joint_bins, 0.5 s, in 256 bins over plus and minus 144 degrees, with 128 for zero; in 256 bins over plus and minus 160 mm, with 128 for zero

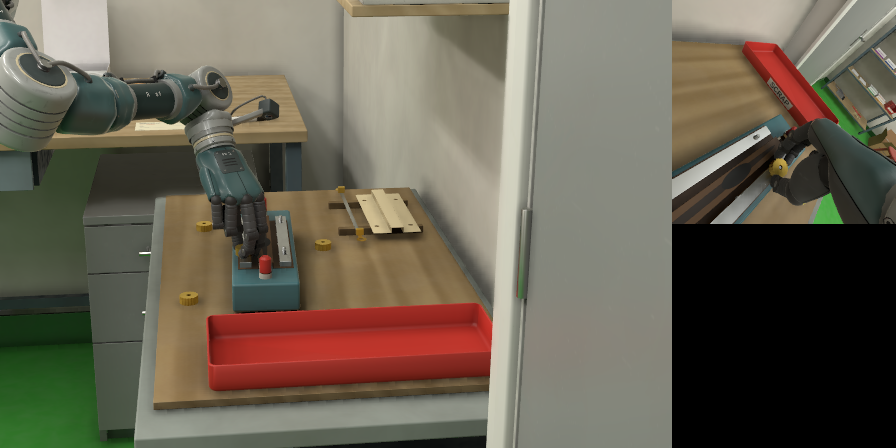R joints 36 56 -64 114 24 -101 119, 449 -287 82, 0 0 -100, 39 -92 0, 19, tips 14 29 124, 24 63 125, 6 63 126, -10 40 65, -21 39 59. Torso joints 792. Base. Camera 414 -1785 623, 10 94 -32, 99 -11 0

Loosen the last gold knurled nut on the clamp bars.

128 136 125 132 125 145 113 8 128 129 128 128 127 128 128 127 128 128 128 125 128 128 125 128 128 128 128
